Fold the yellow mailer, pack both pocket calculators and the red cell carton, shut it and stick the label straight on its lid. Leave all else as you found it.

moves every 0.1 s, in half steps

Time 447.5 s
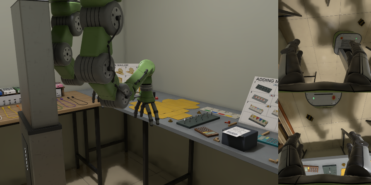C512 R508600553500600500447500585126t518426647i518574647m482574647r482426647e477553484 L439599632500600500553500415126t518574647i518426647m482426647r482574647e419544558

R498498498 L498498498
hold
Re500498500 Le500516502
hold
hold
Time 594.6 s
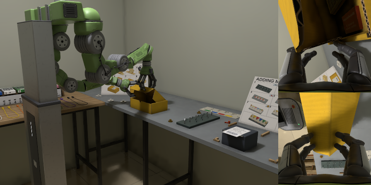C512 R512584672503600502578497563057t519464646i518536647m482536646r482464647e470534607 L498597712589540521457590507044t519530646i518470646m482469646r482531647e386572646

R491516517518500479500 Li500502499
R499518508518500477500 Lt500516502
R505518507517500481500
R511520508512498488500
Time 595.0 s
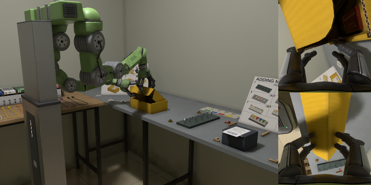C512 R513587674516598513576479561057t519464646i518536647m482536646r482463647e464544602 L498597712589540522458590507044t518530646i518470646m482469646r482531647e386572646

R515520510505498493500 Li500501500
R516522511498500502500
R513526508492500509500t500500501 Lt500515501
R507528505497500504500 Lt500514501i500499501
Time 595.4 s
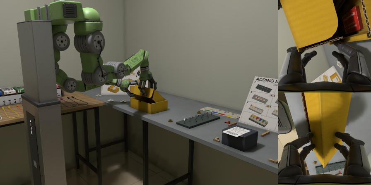C512 R516592676515598512576481562057t519463647i518536647m482536646r482463647e466544604 L498597712589540522457590507043t518530646i518471646m482469646r482531647e386572646

R500530498505500493500e488532486 Li500498501
R493530493512500486500r500502500e473550469 Le498508500
R491528492513500484500t500502500
R491522492510500487500
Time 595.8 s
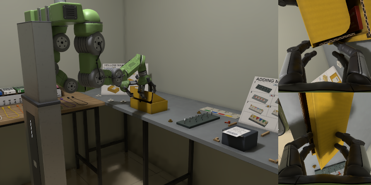C512 R515597676524595519574469560059t519463647i518537647m482537646r482463647e462552599 L498597712589540522458590507045t518530646i518469647m482469646r482531647e386573646

R493520493508500491500
R493518493505500495500t500503500m500499501r500503500
R493516495i500498500 Lt500515502
R497512495493500507500t500506499i500492499m500492499r500507499
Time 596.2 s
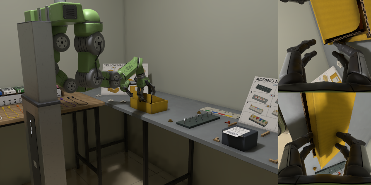C512 R513600674527594522573465559060t519463647i518539647m482539647r482463647e459556595 L498597712589540522458590507045t518530646i518469647m482469646r482531647e386573646

R496508497483500519500t500507499i500488499m500488499r500509499
R495508495477500529500
R489512490477500531500t500505499i500490499m500490499 L498512498
R486516488479500529500 L496502499t501515501
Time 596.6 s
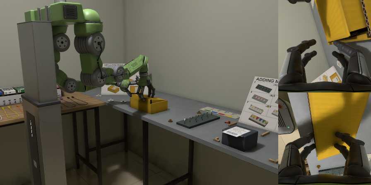C512 R512601673510599508577488562051t519467646i518534646m482534646r482468646e465549602 L498597712589540522457590507046t518531646i518469647m482469646r482531647e386573646

R488520488482500525500i500494499m500494499r500505499 L496492501
R491520491487500516500t500498500i500499500m500499500r500499500 L490484511t501513501
R493516493t500495501i500506501m500506501r500493501 L485478520t500509501
R493512495i500507501m500507501 L483468528t500505501
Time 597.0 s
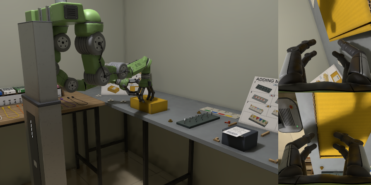C512 R510604672501600500578499563050t519466647i518532646m482532646r482466647e468545606 L496593715589541521457590507058t519543648i518469647m482469646r482531647e386572647

Rt500497500i500508501m500507501 L487460532t499494500
Ri500507502m500507502 L495474521t499489499
R500510500i500506502 Lt500490499
Ri500506502 L502498502t500494499
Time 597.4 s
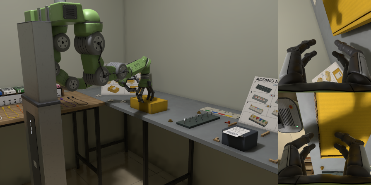C512 R510604671501600501578499563055t519464646i518534646m482535646r482464647e468545606 L495589719589541521457590508048t519533647i518469647m482469646r482531647e387571649

Ri500507501m500506501
Ri500508501
R498508500m500507501 L500496500
R498498500 L500482514500498500500
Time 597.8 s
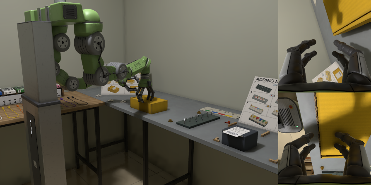C512 R509604671501600501578499563056t519464646i518536646m482536646r482464647e468545606 L495588719589541522457590508046t518531647i518469647m482469646r482531647e388571649

R500484500i500508501 L495470532497496504500
R502466498 L474472546490490511500
R503452492502500500500i500498500m500498500 L448478556485482518500
R514454478507498495500i500495499m500496499 L420488570477474529500
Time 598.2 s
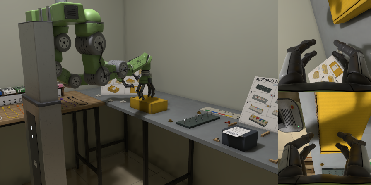C512 R511597671501600502578498563061t519464646i518541647m482540647r482464647e468542606 L487583731582551526448585495046t518531647i518469647m482469646r482531647e389567653

R531464456512494488500m500496499 L400496581470466538500
R560476429519492481500i500497500m500497500 L390500590465460541500
R584484406527488474500 L388502593465460543500
R596488392531486469500m500499500 L388502593464460545500
